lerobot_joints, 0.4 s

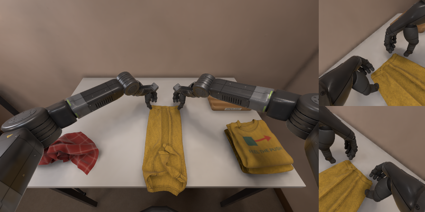R joints 86 32 -97 80 67 -42 48, 617 -95 840, -5 20 -98, 97 24 0, 40, tips 15 19 124, 21 74 126, 3 74 125, -13 75 122, -27 77 109. L joints 75 24 -77 76 60 -54 39, 615 36 844, -7 -20 -98, -95 32 1, 40, tips 15 -19 125, 21 -75 126, 4 -75 125, -13 -75 121, -27 -77 109. Torso joints 257. Base. Head 0 42. Camera 113 0 1347, 69 0 -72, 0 -100 0
{"right_j1.pos": 86.5, "right_j2.pos": 32.3, "right_j3.pos": -97.1, "right_j4.pos": 80.1, "right_j5.pos": 67.2, "right_j6.pos": -42.3, "right_j7.pos": 48.2, "right_grip.pos": 42, "right_thumb_x.pos": 14.8, "right_thumb_y.pos": 19.1, "right_thumb_z.pos": 124.3, "right_index_x.pos": 21.0, "right_index_y.pos": 74.2, "right_index_z.pos": 125.7, "right_middle_x.pos": 3.5, "right_middle_y.pos": 74.1, "right_middle_z.pos": 125.4, "right_ring_x.pos": -12.5, "right_ring_y.pos": 74.8, "right_ring_z.pos": 121.9, "right_little_x.pos": -27.5, "right_little_y.pos": 76.7, "right_little_z.pos": 109.3, "left_j1.pos": 74.7, "left_j2.pos": 24.3, "left_j3.pos": -76.7, "left_j4.pos": 75.9, "left_j5.pos": 60.2, "left_j6.pos": -53.6, "left_j7.pos": 38.6, "left_grip.pos": 42, "left_thumb_x.pos": 14.8, "left_thumb_y.pos": -19.3, "left_thumb_z.pos": 124.7, "left_index_x.pos": 21.1, "left_index_y.pos": -74.5, "left_index_z.pos": 125.8, "left_middle_x.pos": 3.6, "left_middle_y.pos": -74.7, "left_middle_z.pos": 125.4, "left_ring_x.pos": -12.7, "left_ring_y.pos": -74.6, "left_ring_z.pos": 121.4, "left_little_x.pos": -27.4, "left_little_y.pos": -77.3, "left_little_z.pos": 108.9, "t1.pos": 257.3, "forward.pos": 0.0, "left.pos": 0.0, "turn_left.pos": 0.0, "pan.pos": 0.0, "tilt.pos": 41.9}

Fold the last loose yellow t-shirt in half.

{"right_j1.pos": 84.8, "right_j2.pos": 30.6, "right_j3.pos": -97.0, "right_j4.pos": 77.4, "right_j5.pos": 66.2, "right_j6.pos": -41.0, "right_j7.pos": 48.7, "right_grip.pos": 41, "right_thumb_x.pos": 14.8, "right_thumb_y.pos": 19.1, "right_thumb_z.pos": 124.7, "right_index_x.pos": 21.0, "right_index_y.pos": 74.1, "right_index_z.pos": 125.7, "right_middle_x.pos": 3.5, "right_middle_y.pos": 74.2, "right_middle_z.pos": 125.3, "right_ring_x.pos": -12.5, "right_ring_y.pos": 74.9, "right_ring_z.pos": 121.9, "right_little_x.pos": -27.3, "right_little_y.pos": 76.7, "right_little_z.pos": 109.4, "left_j1.pos": 73.5, "left_j2.pos": 21.5, "left_j3.pos": -76.9, "left_j4.pos": 71.3, "left_j5.pos": 58.0, "left_j6.pos": -51.5, "left_j7.pos": 39.3, "left_grip.pos": 42, "left_thumb_x.pos": 14.7, "left_thumb_y.pos": -19.3, "left_thumb_z.pos": 124.8, "left_index_x.pos": 21.2, "left_index_y.pos": -74.8, "left_index_z.pos": 126.0, "left_middle_x.pos": 3.6, "left_middle_y.pos": -74.7, "left_middle_z.pos": 125.3, "left_ring_x.pos": -12.6, "left_ring_y.pos": -73.9, "left_ring_z.pos": 122.0, "left_little_x.pos": -27.4, "left_little_y.pos": -77.4, "left_little_z.pos": 108.9, "t1.pos": 257.5, "forward.pos": 0.0, "left.pos": 0.1, "turn_left.pos": 0.0, "pan.pos": -0.2, "tilt.pos": 41.9}
